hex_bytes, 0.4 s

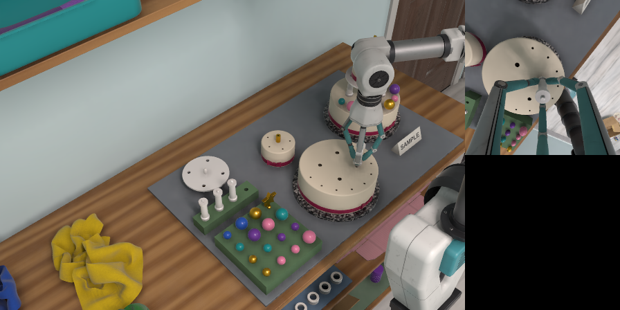R 301 1020 988, 0 100 -1, 67 -1 -75, 14, tips 0 -14 199, 12 7 199, -11 7 199. Camera 1158, -3 71 70, 100 4 0

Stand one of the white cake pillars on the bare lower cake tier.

802800854800800800FFF800800800800800800800800800
